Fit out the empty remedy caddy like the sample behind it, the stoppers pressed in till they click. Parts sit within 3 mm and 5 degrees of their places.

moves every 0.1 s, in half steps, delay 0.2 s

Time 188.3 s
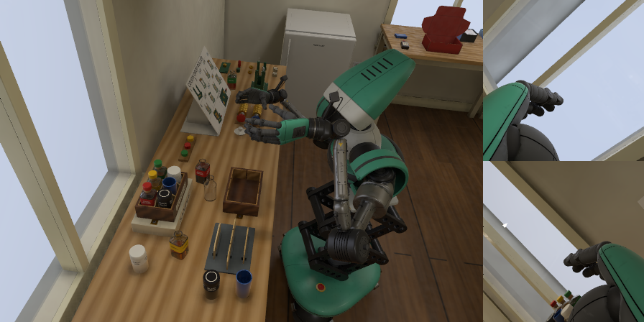C541 R522700578478490403408469524096t515488623i521606624m504606625r487607622l472604602e618769612 L520644468421503561561504579096t515512623i521394624m504394625r487393622l472396602e585710406

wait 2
Li501500500r500511501l500502501
Li502500500m501500500r500542494l502524507
Lm502500500r502564467l506554496
Li502500500r503553448l507562468
Lr502526452l504540454
Ll502514464
Lr500500492
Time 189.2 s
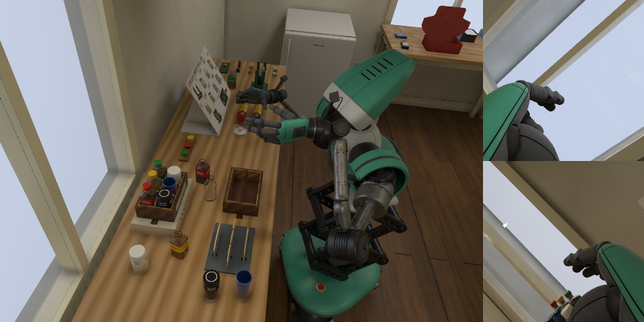C541 R522700578479490403408469524096t515488623i521606624m504606625r487607622l472604602e618769612 L520644468421503561561504579096t515512623i524395624m506394625r490460575l478461578e585710406

Li500502501r500499497l501499493
Lt500494501i500509501m500506500
Lt500489501i500514501m500512500
Lt500489501i500512500m500512500l500500499
Lt500488500i500510499m500512500
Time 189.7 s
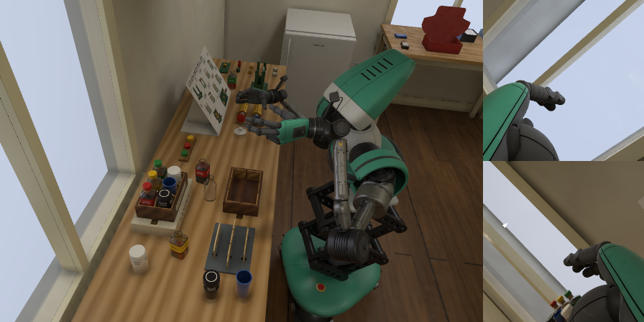C541 R522700578479490403408469524096t515488623i521606624m504606625r487607622l472604602e618769612 L520644468421503561561504579090t515507624i524404626m506399625r490459566l479461560e585710406

Lt500487500i500511500m500512500
Lt500487500i500512500m500512500
Lt500487500i500513500m500512500
Lt500488500i500512500m500512500
Lt500490500i500511500m500512500
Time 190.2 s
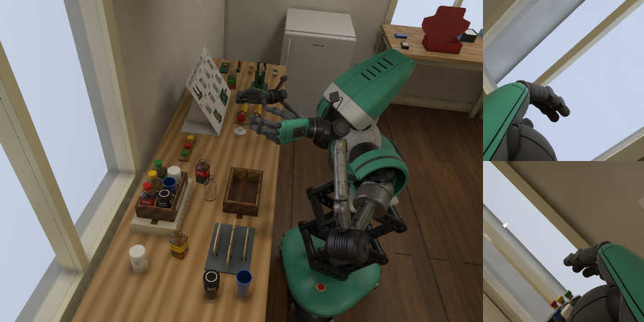C541 R522700578479490403408469524096t515488623i521606624m504606625r487607622l472604602e618769612 L520644468421503561561504579057t515490624i524419625m506416625r490459566l478461559e585710406

Lt500491500i500505500m500511500
Lt500493500i500504500m500505500
R500496500 L500496500t500497500m500504500
R503486500e499490498 L503486500t500497500e487500513
R504470499e501476494 L506470501498500501500t500497499i500502499m500503499e480496523
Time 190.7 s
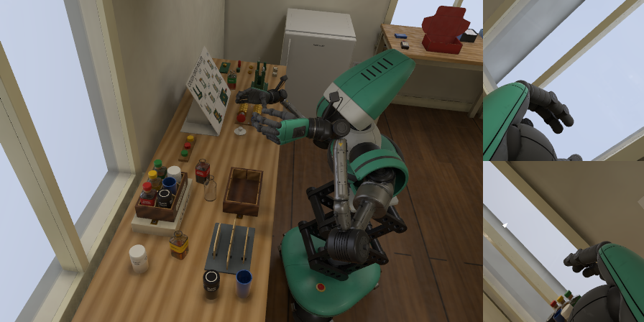C541 R522700578479490403408469524096t515488623i521606624m504606625r487607622l472604602e618769612 L520644468421503561561504579029t515475624i524432625m506431625r490459566l478461559e585709406

R504456499500500503500e501460494 L508454501500500503500t499500500i500501500m501500500e480484530
R503446500e498452501 L506446501t500499500e480474533
R503444500e498450504 L503444500e483470533
R500452500e501450502 L500452500i500499500e491470527
R500456500e503452500 L498456501e495470524
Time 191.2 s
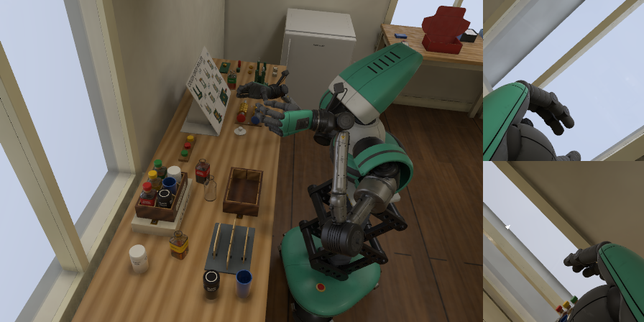C541 R522690578479489403408467524096t515488623i521606624m504606625r487607622l472604602e617760612 L521633468421502562562505579026t515474624i524433625m507433625r490459566l478461559e580705413

R500460500e504454499 L498462501e500472520
R500458500e503454500 L499460498e499472521
R497462500e503454500 L499460498e499472521
R497462500e504454502 L497460500e497472525
R498462501e504454502 L496462501e495474526
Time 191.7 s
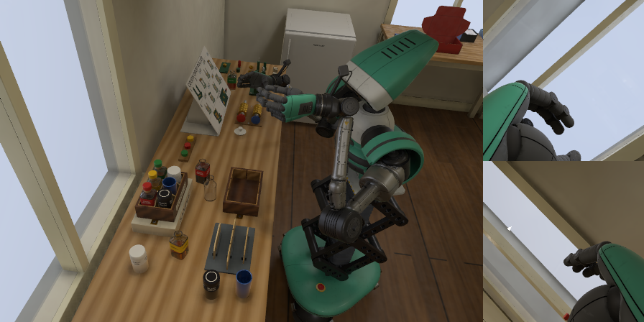C541 R522678578479489403408468524096t515488623i521606624m504606625r487607622l472604602e618748612 L521621468421502561561505579026t515473624i524432625m507433625r490459566l478461559e579697419

R500460500502500499500e504454502 L497462500e492476532
R499468498e506456498 L497470500500500497500e494482535
R497482500e509466495 L496484501e494496535
R497496500499500498500 Le494506528
L496502501
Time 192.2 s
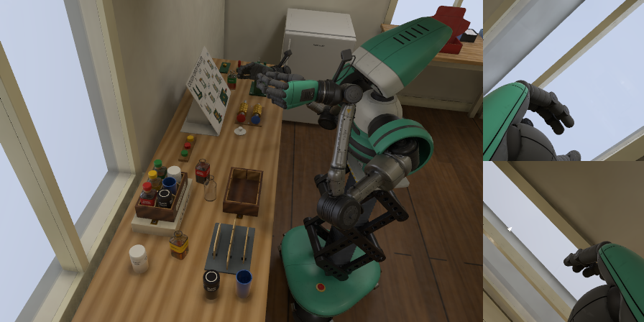C541 R522669578479490403408468523096t515488623i521606624m504606625r487607622l472604602e619737612 L521613468421502562562504579026t515473624i524432625m507433625r490459566l478461559e578692426

hold
hold
hold
L503498500
L496506501493500498500
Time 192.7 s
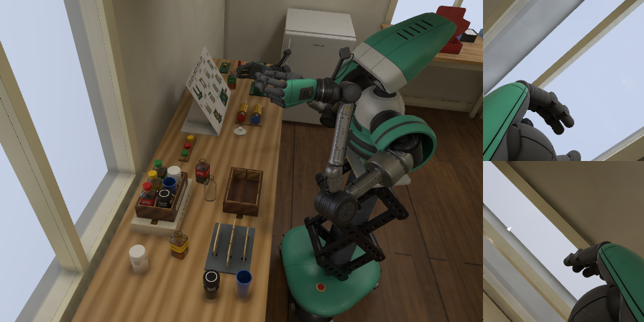C541 R521670578479490403408469524096t515488623i521606624m504606625r487607622l472604602e620737612 L520613468421503561562504579026t515473624i524432625m507433625r490459566l478461559e577693428

L483522501482498493500e502504499
L470542500470498488500e505508496
L457562500458498482500e508512494
L449582499445498477500e513514490
L445604494435500472500e517518489
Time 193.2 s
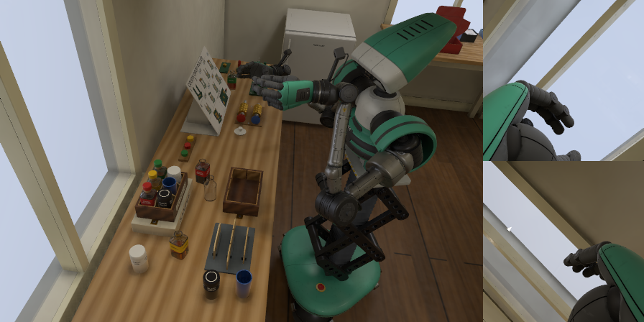C541 R522670578479490403408469524096t515488623i521606624m504606625r487607622l472604602e620737612 L516620468421516559561512578026t515473624i524432625m507433625r490459566l478461559e578695427

L444622490427504468500e520520487
L444636483421508462500e522520486
L451650475416514459500e523520485
L460656468415518455500e523520485
L471660462416522453500e525520483
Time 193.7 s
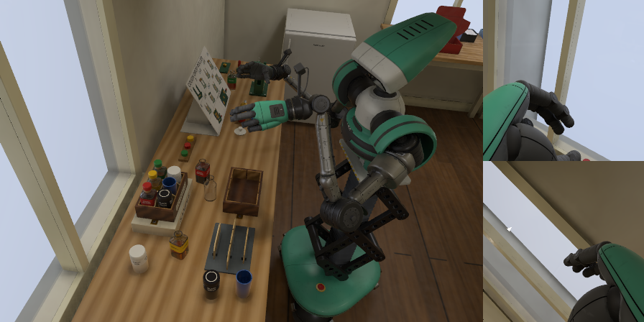C541 R522670578479490403408469524096t515488623i521606624m504606625r487607622l472604602e620737612 L502652465435567535571538560026t515473624i524432625m507433625r490459566l478461559e583700424

L483654458419526451500e523518485
L495648454425530452500e525516486
L503634452432530454500e525514486
L507618454442530457500e521512489
L511600459451528462500e518510491
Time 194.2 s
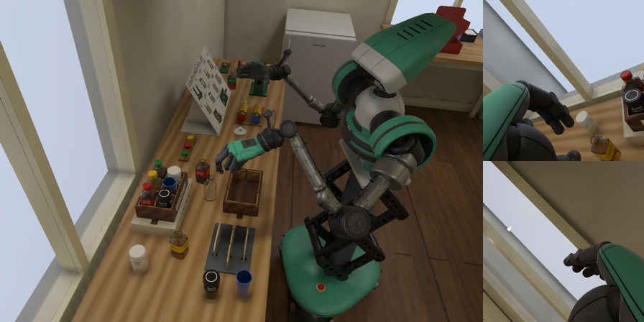C541 R522670578479490403408469524096t515488623i521606624m504606625r487607622l472604602e620737612 L498696451476595481596526511026t515473624i524432625m507433625r490459566l478461559e590704420

L512578466461524469500e515508493
L512558473472518476500e512506493
L509534483483510485500e508504497
L504514492492504493500
hold
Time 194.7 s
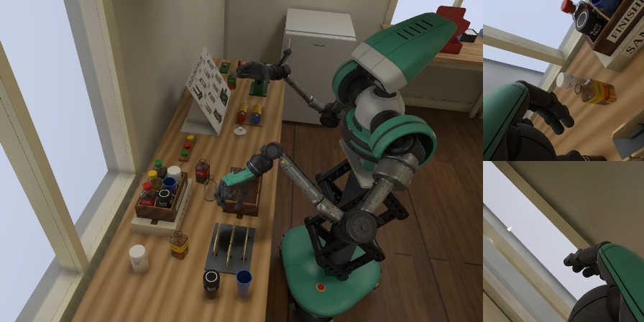C541 R522670578479490403408469524096t515488623i521606624m504606625r487607622l472604602e620737612 L502714442493589455599502488026t515473624i524432625m507433625r490459566l478461559e593706418

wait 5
L501498502
hold
hold
L500522500
L500544500
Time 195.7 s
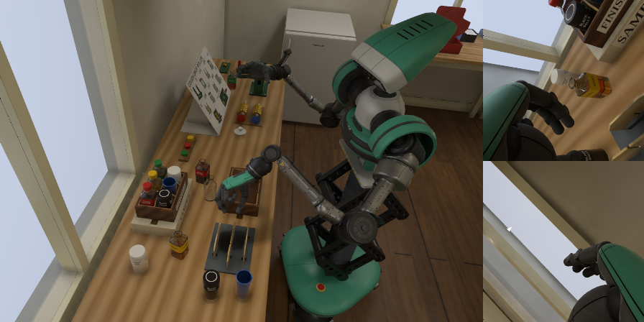C541 R522670578479490403408469524096t515488623i521606624m504606625r487607622l472604602e620737612 L502715442494588453599500487026t515473624i524432625m507433625r490459566l478461559e593706419

L502564499
L500566497
L500556497
L500540500500502500500
L500522500
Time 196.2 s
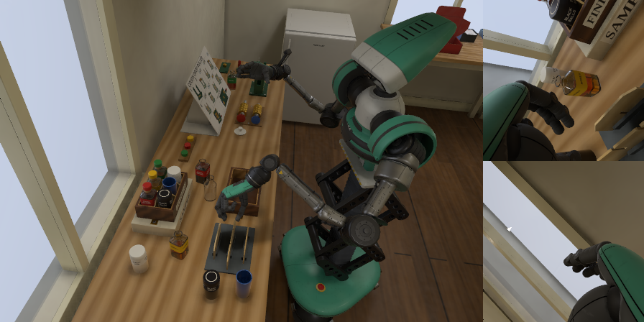C541 R522670578479490403408469524096t515488623i521606624m504606625r487607622l472604602e620737612 L502728441494588453599500488026t515473624i524432625m507433625r490459566l478461559e598711419

hold
hold
hold
L504524502500502500500t500496500i500505500m500505500
L508550504
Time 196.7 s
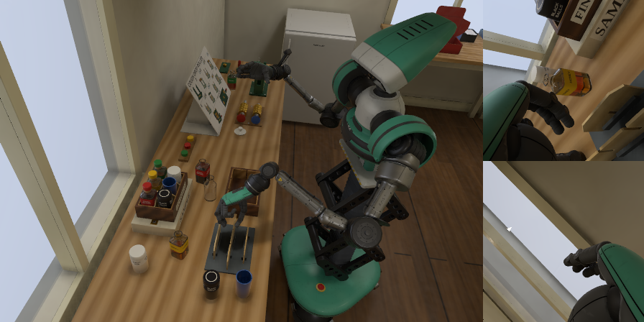C541 R522670578479490403408469524096t515488623i521606624m504606625r487607622l472604602e620737612 L502732441494588453599500487026t515473624i524432625m507433625r490459566l478461559e599712418

L508568504500504500500t500496500
L506566501t500497499m499502499
L503558500t501490498i499504499m499505498r500500498l501500498
L501544502t500499500i500501500m500501500r500501500l501500500
L501530502t500495499i499503499m500503499r500500499l501500499
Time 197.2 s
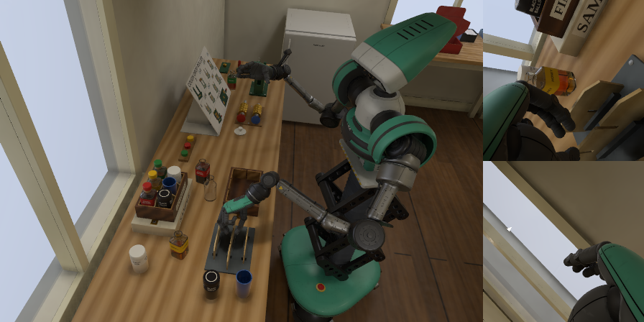C541 R522670578479490403408469524096t515488623i521606624m504606625r487607622l472604602e620737612 L503746442493588454599500485014t515467624i524438625m506438625r490459566l478461559e604716419

L500520500t499504501i500499500m500498501r500500501l500500501
L500510500
Lm500498501
Li501499501
hold
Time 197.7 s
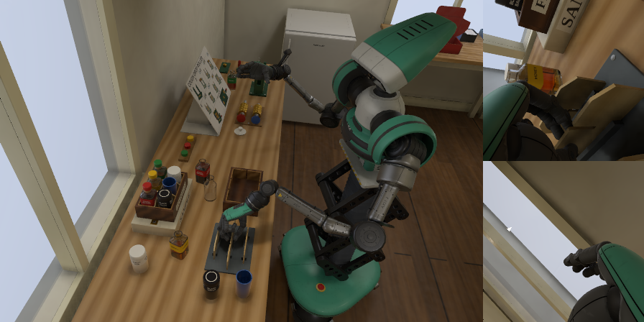C541 R522670578479490403408469524096t515488623i521606624m504606625r487607622l472604602e620737612 L503751442493588454599500485014t515468624i524438625m506438625r490460566l479461559e605717419

Lt500498500i500501500m500502500
Lt500496500i500505500m500505500
Li500506500
Lt500496500m500505500
Lt500496500i500506500m500505500
Li500506500m500505500
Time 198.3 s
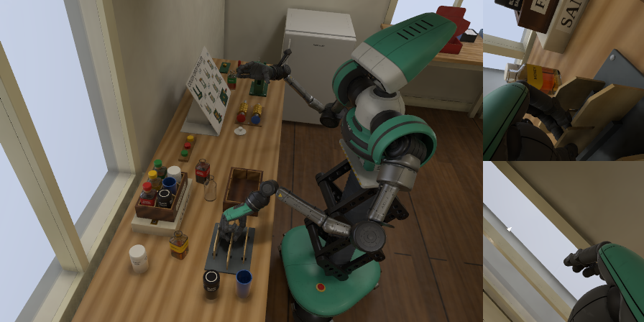C541 R522670578479490403408469524096t515488623i521606624m504606625r487607622l472604602e620737612 L503751442493588454599500485005t515464624i524443626m506443625r490460566l479461559e605717419

Lt500496500m500505500
Lt501497499i499502499m500501499
Lt501490497i498503498m500502498r500500498l500500498
Lt502485494i498505497m500504496r500500497l501500497
L500496500i498506497m500506497
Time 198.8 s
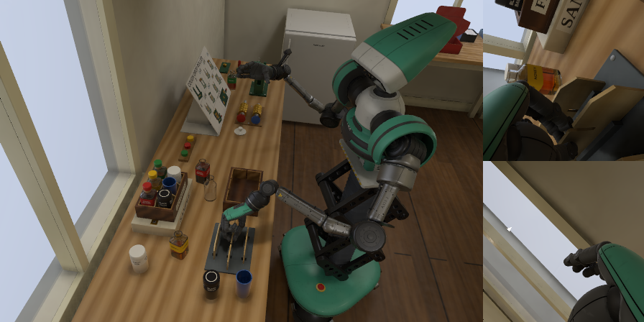C541 R522670578479490403408469524096t515488623i521606624m504606625r487607622l472604602e620737612 L503751442493588454599500485001t515462624i524446626m506446625r490460565l478461559e605717419

L500478500i499508497m499507497r500500497l501499497
L501454504m499508497r500500497
L505432519l500500498
L509422541r500500497l500500498
L514430570e462492519
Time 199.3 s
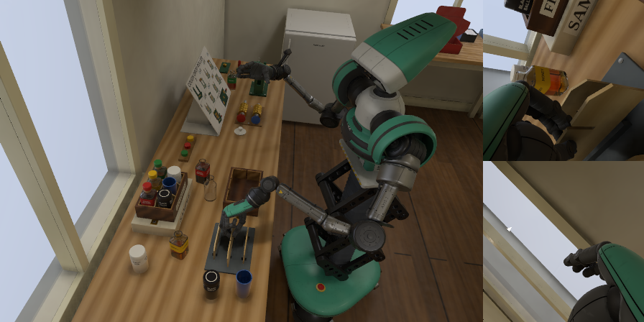C541 R522670578479490403408469524096t515488623i521606624m504606625r487607622l472604602e620737612 L504743443493588454599500485000t515461624i524447625m506447625r490460561l479460555e603716419

L517448595r500499497l500499498
L521466610
L523476616
L526480616i498506498r500499498l500499498
L525478615
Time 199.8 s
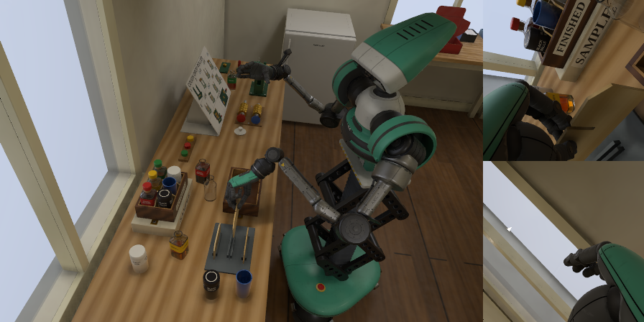C541 R522670578479490403408469524096t515488623i521606624m504606625r487607622l472604602e620737612 L508731467492588454599500484000t515461624i524447625m506447625r490459558l478459552e592716429

L523478616
L522482614i498507497r500498499
L521496610
L520512598e474500565
L515528569
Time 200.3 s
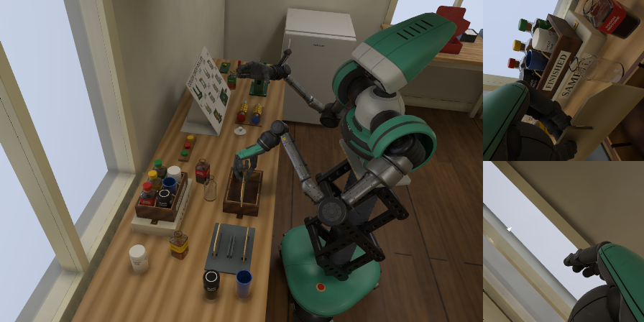C541 R522670578479490403408469524096t515488623i521606624m504606625r487607622l472604602e620737612 L514727496492588453599500484000t515461624i524447625m506447625r490457556l478458551e582718448

L509540541498500501500
L505542516
L502532506
L500518500
hold
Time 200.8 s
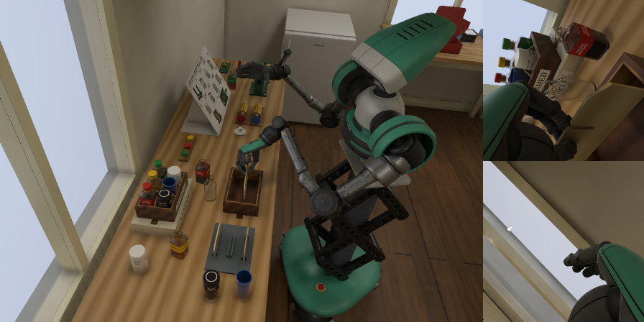C541 R522670578479490403408469524096t515488623i521606624m504606625r487607622l472604602e620737612 L516735506492588453599501485000t515461624i524447625m506447625r490457555l478458551e581720454

hold
hold
L497504500498504507500
L494510499494506512500
L496512498493504510500
L497508500
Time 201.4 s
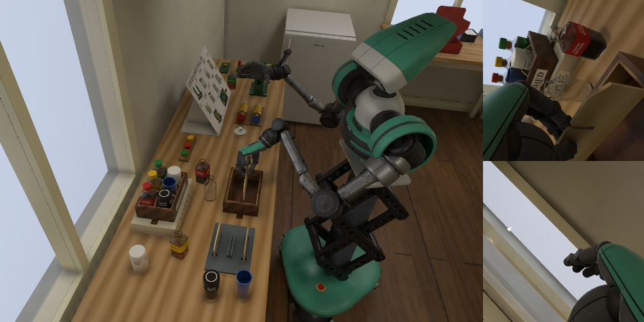C541 R522670578479490403408469524096t515488623i521606624m504606625r487607622l472604602e620737612 L515737506488586451598504482000t515461624i524447625m506447625r490457555l478458551e582721453

L500508500
L500506500
L501504502
L501500504
L501502504503500500500
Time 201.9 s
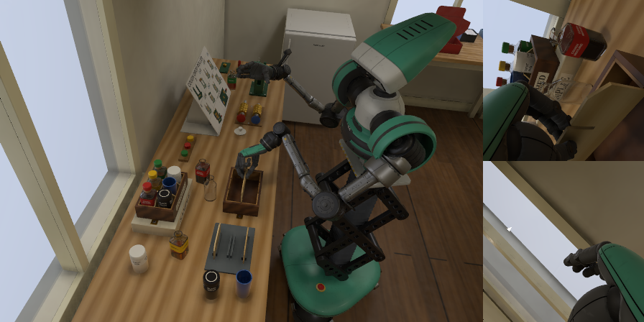C541 R522670578479490403408469524096t515488623i521606624m504606625r487607622l472604602e620737612 L515739506486585450598506482000t515461624i524447625m506447625r490457555l478458551e583721452

L500502500
L500504497504500499500
L499504496504500499500
L499504496
hold
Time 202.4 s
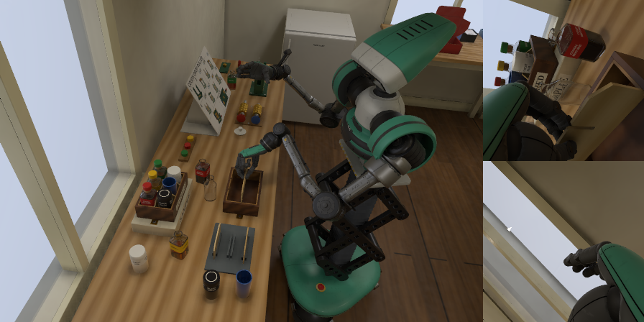C541 R522670578479490403408469524096t515488623i521606624m504606625r487607622l472604602e620737612 L515740506486587452598506482000t515461624i524447625m506447625r490457555l478458551e584722452

hold
hold
L502514499
L502528499t501486495i498506498m499507496
L502538499
L500536500
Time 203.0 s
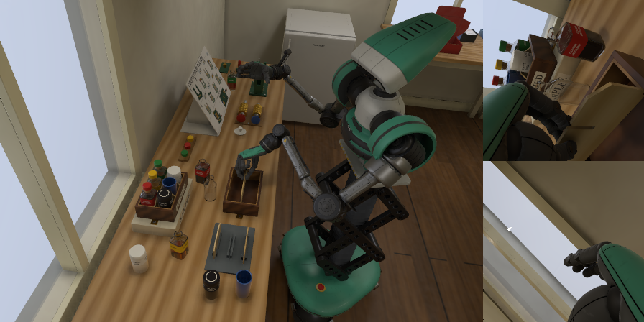C541 R522670578479490403408469524096t515488623i521606624m504606625r487607622l472604602e620737612 L515742506486587452598506482000t515461624i524447625m506447625r490457555l478458551e585723451

L500532500
L500526500
L500518500
L502512499
L500506497
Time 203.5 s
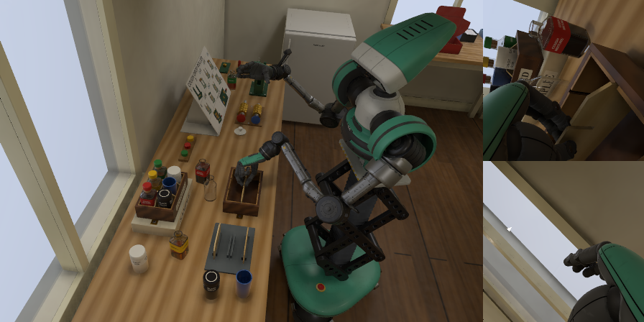C541 R522670578479490403408469524096t515488623i521606624m504606625r487607622l472604602e620737612 L515750506486587452598506482000t515461624i523447626m506447625r490457555l478458551e587725451

hold
L500502500
hold
Lt501490497i499505498m500505497
L502500499t501497499i500502499m500502499
Lt500501500i500499500m500499500
L500498500t500501500i500499500m500499500
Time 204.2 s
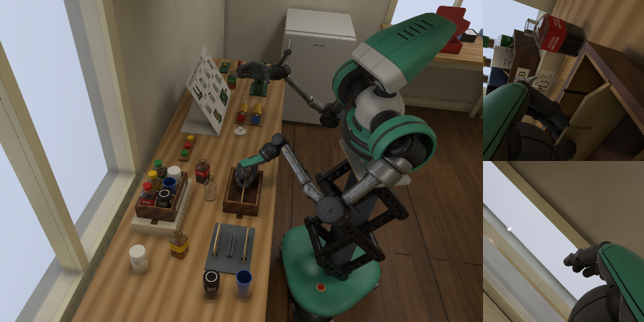C541 R522670578479490403408469524096t515488623i521606624m504606625r487607622l472604602e620737612 L515751506486587453598506482000t514461624i523447625m506447625r490457555l478458551e587725451

L500496500t500502500i500498500m500498500
L500480500t500502500i500497500m500498500
L500458497t500506500i500493500m500493500r500501501l500501501
L500434487t500511500i500488500m500489500r500501502e483480491
L501424472t500508500m500490500r500502506l500501504e483476478
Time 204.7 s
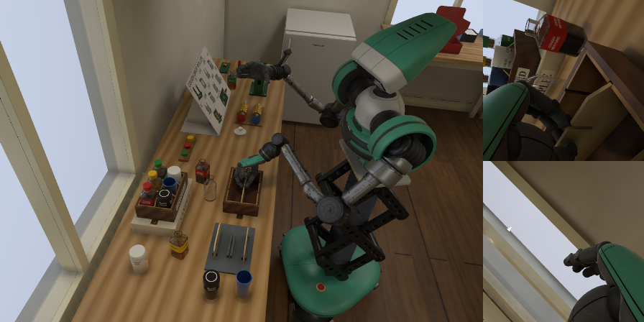C541 R522670578479490403408469524096t515488623i521606624m504606625r487607622l472604602e620737612 L515749506486587452598506482005t514464624i524444626m506444625r490457555l478458551e586724451

L501442439500500497500r500501504l501501504
L502472410t501502500i500498500r500502507l501501506
L500496392502498496500m500499500
L500504389502498496500r500501505l500501504
L502510388499498496500l500500502
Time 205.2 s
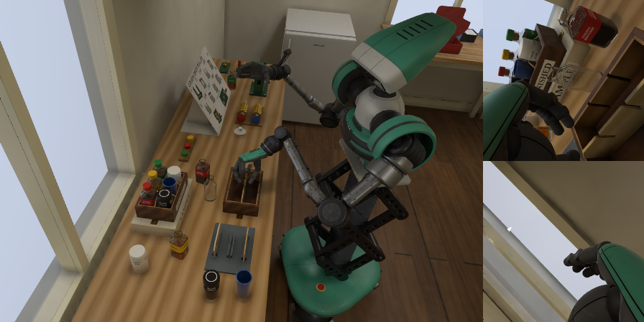C541 R522670578479490403408469524096t515488623i521606624m504606625r487607622l472604602e620737612 L515736489487587453598505482025t515473624i524433626m506433625r491460564l479460557e589721439

L502510388499498496500
L500512389500498497500e551474425
L500510392500498497500
L502510400500498497500
L501506416500498497500
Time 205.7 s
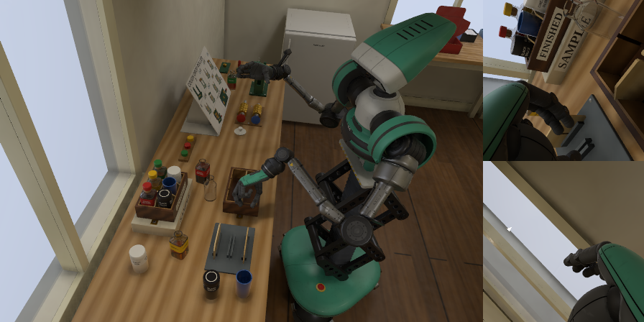C541 R522670578479490403408469524096t515488623i521606624m504606625r487607622l472604602e619737612 L516739461491588453599502484026t515474624i524433626m506433625r490460566l478461559e602716420

L501506439
L500504457
L500502477
L500500490
hold
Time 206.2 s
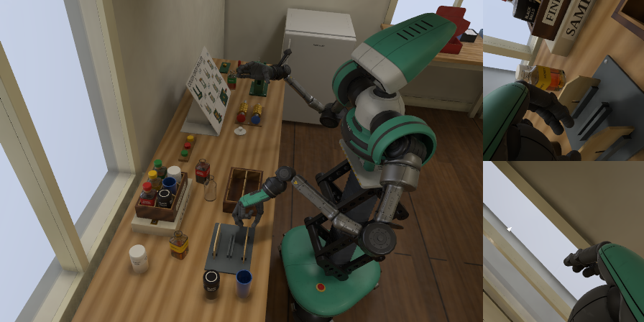C541 R522670578479490403408469524096t515488623i521606624m504606625r487607622l472604602e619737612 L516741446493588453599500485026t515474624i524433626m506433625r490460566l478461559e609711412

hold
L500508500t500498500i500503500m500502500
L500518500t500496500i500506500m500505500
L503530500i500505500
L503534500t500497500
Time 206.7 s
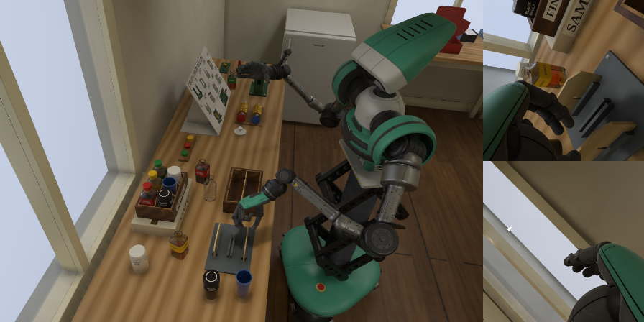C541 R522670578479490403408469524096t515488623i521606624m504606625r487607622l472604602e619737612 L516743446493588453599500485020t515471624i524436626m506436625r490460566l478461559e610712412

L502534499t500499500i500502500
L502530499t500495499i500504499m500503499r500500498l500500499
L500522500t500501500i500501500m501500500r499500500l501500500
L500514500t500496499i500502499m500502499r500500499
L500508500502500499500t499501501i500498501m500499501r500500501
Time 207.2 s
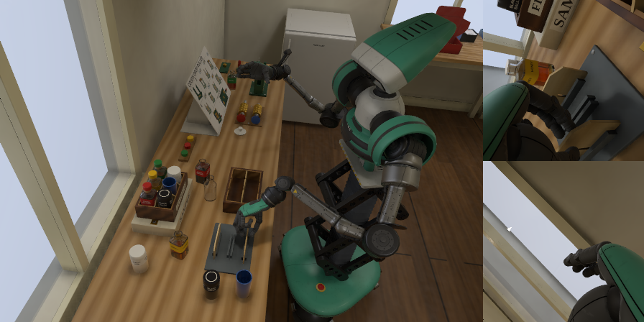C541 R522670578479490403408469524096t515488623i521606624m504606625r487607622l472604602e619737612 L516750446493588453599500485013t515468624i524440625m507439625r490460565l479461559e612714413

Lt500499500i500500499m499501500
Lt500496499i499502499m500503499r500499498l500500499
Lt500501500i500499500m500499500r500500501l500500501
Lt500499501i500500501m500502501r500500501
Lt500499501i501502501m500503501
Lt500497500i500504500
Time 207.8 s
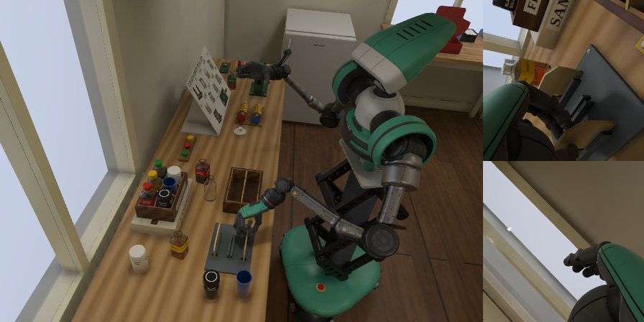C541 R522670578479490403408469524096t515488623i521606624m504606625r487607622l472604602e619737612 L516751446493589454599500485011t515466623i523440625m506440625r490460565l479461559e612714413

Lt500495500i500505500m500506500
Lt500496500i500505500m500505500
Lt500496500i500505500m500505500
Lt500499500m500502500
Lt500494498i499502499m500502498r500500499l500500499
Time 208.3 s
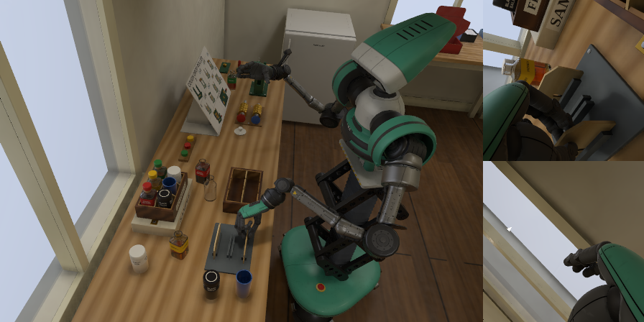C541 R522670578479490403408469524096t515488623i521606624m504606625r487607622l472604602e619737612 L516751446493589454599500485002t515463625i524445626m506446626r490460566l479461560e612714413

Lt501489496i499504498m500504497r500500497l500500497
Lt501485494i498505497m499506496
L500496500r500500497
L501478502i498507498m499508497r500500497l501499498
L501456502500502500500t502487496i499507498l501499498
